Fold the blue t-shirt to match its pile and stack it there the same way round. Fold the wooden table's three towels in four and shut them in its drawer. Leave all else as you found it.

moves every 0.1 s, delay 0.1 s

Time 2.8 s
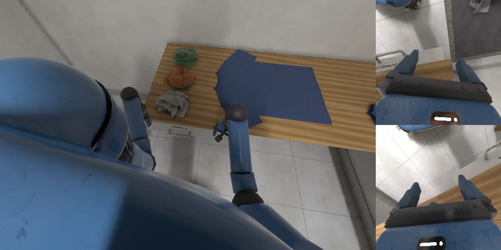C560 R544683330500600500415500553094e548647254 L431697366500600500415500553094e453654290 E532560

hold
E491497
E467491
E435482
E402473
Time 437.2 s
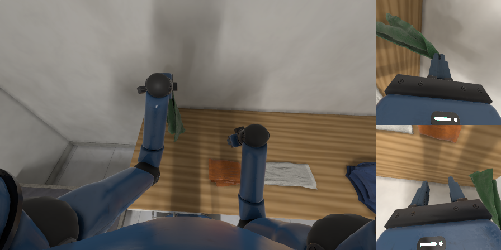C554 R553659338503590544403514478048e552658251 L477621388504566575503425566002e459643295 E503554

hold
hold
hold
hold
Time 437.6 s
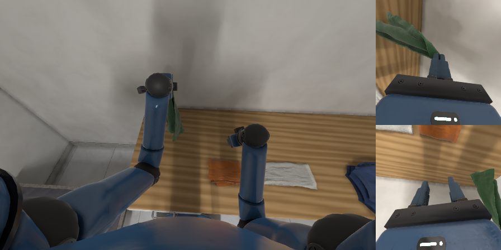C554 R553659338503590544403514478048e552658251 L477621388504566575503425566002e459643295 E503554

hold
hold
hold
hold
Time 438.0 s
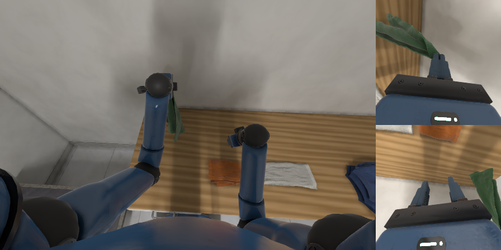C554 R553659338503590544403514478048e552658251 L477621388504566575503425566002e459643295 E503554

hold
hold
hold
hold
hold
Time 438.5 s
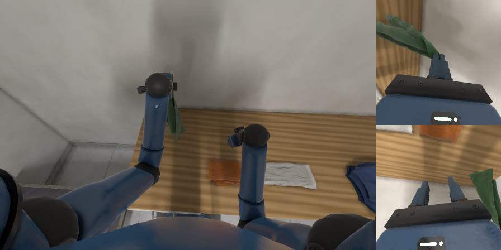C554 R553659338503590544403514478048e552658251 L477621388504566575503425566002e459643295 E503554

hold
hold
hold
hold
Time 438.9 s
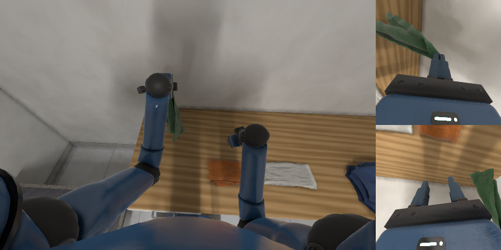C554 R553659338503590544403514478048e552658251 L477621388504566575503425566002e459643295 E503554

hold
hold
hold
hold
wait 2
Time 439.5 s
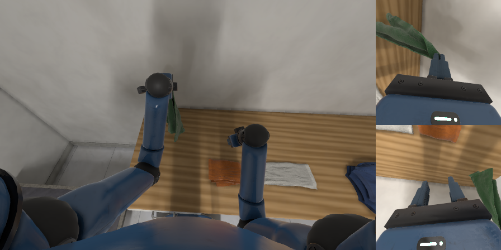C554 R553659338503590544403514478048e552658251 L477621388504566575503425566002e459643295 E503554

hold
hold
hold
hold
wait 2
